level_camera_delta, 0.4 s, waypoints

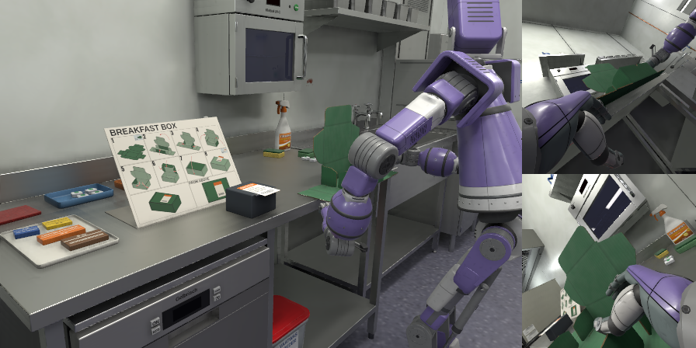R 433 356 1622, -68 17 -71, -73 -28 63, 46, tips 21 19 124, 21 80 125, 5 80 125, -9 83 121. L 234 514 1298, -9 56 82, -6 82 -57, 62, tips 15 -8 124, 21 -85 125, 4 -85 125, -13 -86 122. Base. Camera 1344, 0 26 97, 100 -1 0

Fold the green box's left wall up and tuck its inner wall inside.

R500511499498500499499t494498500i500497500m499497500r497494500 L499500501500500500501t500500500i500499500m500499500r500500500 B500500500
